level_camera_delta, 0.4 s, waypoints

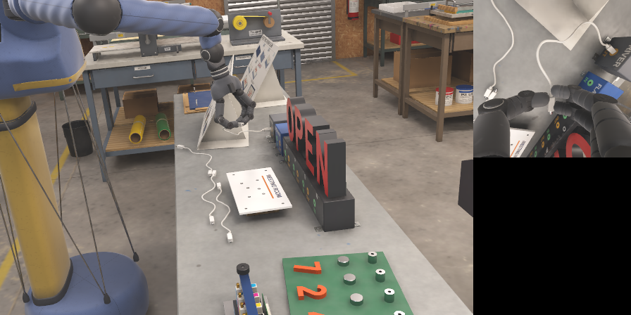R -33 553 1684, 27 96 -3, 82 -21 53, 4, tips 0 -16 158, 15 7 160, -15 14 160. Base. Camera 673, -3 37 93, 100 8 0

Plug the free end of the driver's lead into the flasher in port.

R513529539505438496496t500513493i500489494m500488494 B500501500
